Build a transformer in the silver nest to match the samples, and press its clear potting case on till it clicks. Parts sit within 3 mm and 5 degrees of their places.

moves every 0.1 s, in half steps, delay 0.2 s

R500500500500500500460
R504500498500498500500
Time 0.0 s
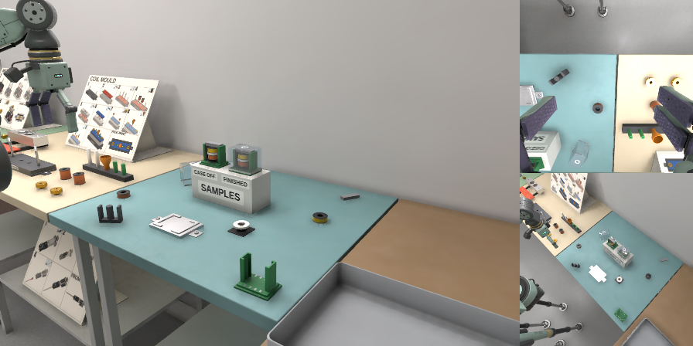C519 R383547469500600500418500558120e308523435

R510502493501492498500e499480487
R519504487501484498500e500458476
R527506480500478500500e504452478
R536508474500472500500e511456488
R545508469500466500500e515458496
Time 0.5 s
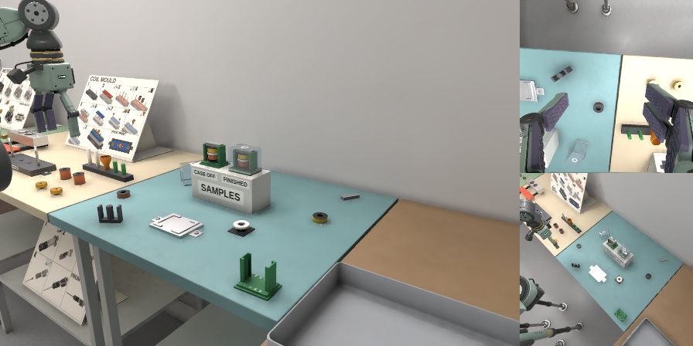C519 R386548467500600500413500549088e309516432

R549508466498462499500e519468509
R549508466500462497500e521472513
R549510466500460497500e522482521
R549510466500462500500e526496536
R550510465500462500500e531496540
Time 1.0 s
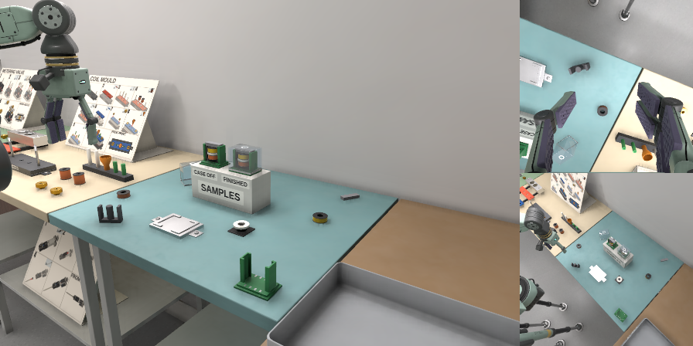C519 R399550458500600500401500517080e314507434

R552510466498460499500e532496541
R549510466498460499500e535502548
R548510465498462499500e537502547
R549510466501462498500e541494539
R549510466501462498500e545496543
